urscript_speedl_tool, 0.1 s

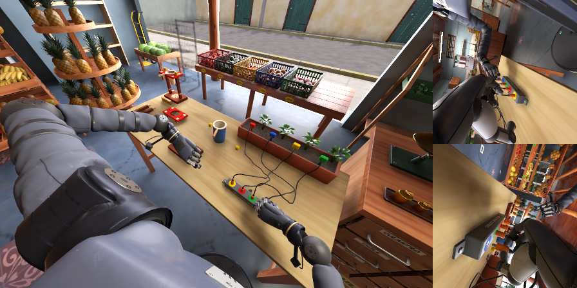R 205 606 244, 15 44 88, -99 0 17, 3, tips 18 34 106, 18 58 108, 7 45 63, -10 43 56, -22 42 51. L -87 521 393, 51 84 18, -47 10 87, 38, tips 15 -10 114, 15 -84 115, 7 -44 74, -10 -40 66, -21 -39 59. Base. Camera 1477, 0 73 69, 100 0 0

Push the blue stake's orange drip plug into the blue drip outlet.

speedl(in_tool([0.000, 0.000, 0.000, 0.00, 0.00, 0.00]), a=5) # right
rq_move(255) # right
set_thumb([0.000, 0.000, 0.000]) # right
set_index([0.000, 0.000, 0.000]) # right
set_middle([0.000, 0.000, 0.000]) # right
set_ring([0.000, 0.000, 0.000]) # right
set_little([0.000, 0.000, 0.000]) # right
speedl(in_tool([0.000, 0.000, 0.000, 0.00, 0.00, 0.00]), a=5) # left
rq_move(153) # left
set_thumb([0.000, 0.000, 0.000]) # left
set_index([0.000, 0.000, 0.000]) # left
set_middle([0.000, 0.000, 0.000]) # left
set_ring([0.000, 0.000, 0.000]) # left
set_little([0.000, 0.000, 0.000]) # left
set_base([0.000, 0.000, 0.00])
